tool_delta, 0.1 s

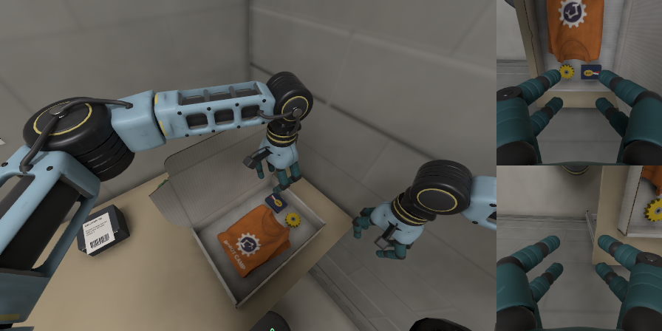R 305 478 177, -1 100 0, -64 0 77, 40, tips 18 -29 131, 19 28 131, -19 28 131, -19 -28 131. L 64 392 299, -1 100 0, -61 0 79, 40, tips 18 28 131, 19 -28 131, -19 -28 131, -19 28 131. Base. Head -3 49. Camera 677, 0 75 66, 100 1 0

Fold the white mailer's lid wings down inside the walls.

R503502499500500500501t500501500i500500500m500500500r500500500 L503503500500500500499t500501500i500501499m500500500r500500500 B500499500
